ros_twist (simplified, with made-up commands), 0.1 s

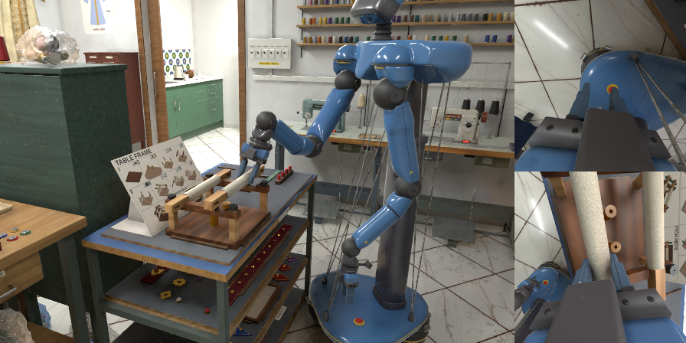R 582 163 968, 36 11 -93, 83 -49 27, 37. L 175 213 457, 0 0 -100, 0 -100 0, 38. Base. Camera 710 1542 1436, -12 -95 -30, -99 12 0

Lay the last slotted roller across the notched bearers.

right_twist: {linear: {x: -0.008, y: -0.007, z: -0.053}, angular: {x: -0.13, y: 0.05, z: 0.00}}
right_gripper: {position: 0.000}
left_twist: {linear: {x: 0.000, y: 0.000, z: 0.000}, angular: {x: 0.00, y: 0.00, z: 0.00}}
left_gripper: {position: 0.038}
cmd_vel: {linear: {x: 0.000, y: 0.000}, angular: {z: 0.00}}
